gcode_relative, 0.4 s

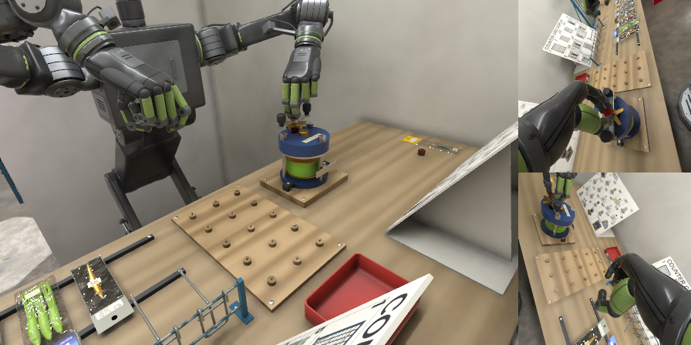R 464 -171 233, -1 0 -100, 77 64 0, 13, tips 18 27 106, 18 67 108, 6 43 74, -10 40 66, -22 39 60. L 459 160 184, 0 2 -100, -46 89 2, 11, tips 16 -34 124, 24 -61 126, 6 -59 124, -10 -41 58, -21 -40 52. Base. Camera 920 -343 408, -67 55 -49, 66 75 -7

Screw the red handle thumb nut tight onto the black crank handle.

T1 G91 G1 X0.3 Y-0.2 Z-0.2 A0.0 B0.0 C0.0 S13.6
T2 G91 G1 X0.6 Y-1.0 Z-1.4 A-0.2 B0.3 C-43.5 S0.0
T2 M100 (thumb) -1.6 -0.1 0.3
T2 M100 (ring) -0.4 -0.8 -0.9
T2 M100 (little) -0.4 -0.9 -1.0
